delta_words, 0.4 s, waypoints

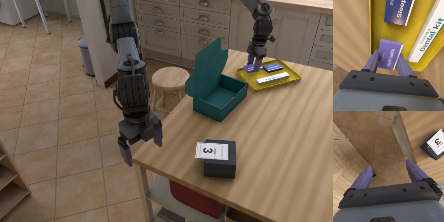R -106 632 583, 0 100 0, 76 0 65, 94. L 384 855 1332, -10 99 -3, 30 0 -95, 51. Base. Camera 904, -4 64 76, 100 7 0

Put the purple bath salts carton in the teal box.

R right 0 L left 32 up 46 near 39 cw 13 close 3 B500500500
